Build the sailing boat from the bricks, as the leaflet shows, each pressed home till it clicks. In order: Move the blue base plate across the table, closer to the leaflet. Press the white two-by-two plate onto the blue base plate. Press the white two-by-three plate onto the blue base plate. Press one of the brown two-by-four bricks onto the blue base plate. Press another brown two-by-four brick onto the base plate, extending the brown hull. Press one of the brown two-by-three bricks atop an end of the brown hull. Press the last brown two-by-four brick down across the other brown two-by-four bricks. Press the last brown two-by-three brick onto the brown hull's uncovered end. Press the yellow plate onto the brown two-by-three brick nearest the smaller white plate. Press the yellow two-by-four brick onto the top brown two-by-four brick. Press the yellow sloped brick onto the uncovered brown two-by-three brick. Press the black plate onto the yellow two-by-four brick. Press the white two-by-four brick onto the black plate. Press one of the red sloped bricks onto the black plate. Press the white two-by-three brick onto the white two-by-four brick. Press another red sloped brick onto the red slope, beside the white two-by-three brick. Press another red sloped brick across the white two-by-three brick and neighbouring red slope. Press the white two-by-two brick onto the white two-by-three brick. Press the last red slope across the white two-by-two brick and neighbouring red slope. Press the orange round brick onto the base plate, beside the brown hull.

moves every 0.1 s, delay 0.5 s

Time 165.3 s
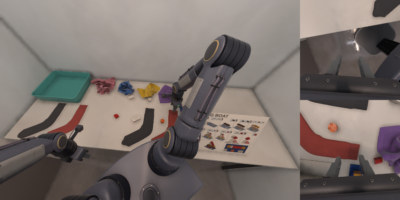C555 R539677353501600500485500599046e553548323 L415657272500600500594500465044e420534227 E467555

R448507491500493501500
R449509491500493501500
R449510491500493500500
R450512491500493500500
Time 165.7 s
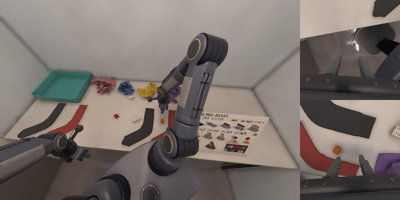C555 R516679350500600500474500597046e540549329 L415657272500600500594500465044e420534227 E467555

R452515491500493501500
R459517493500494501500
R469518495500495501500
R482517496500496500500
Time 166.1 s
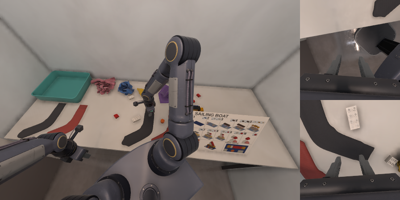C555 R493683346500600500464500593046e523553334 L415657272500600500594500465044e421534227 E467555

R492513498
R498506499
R500501500
hold
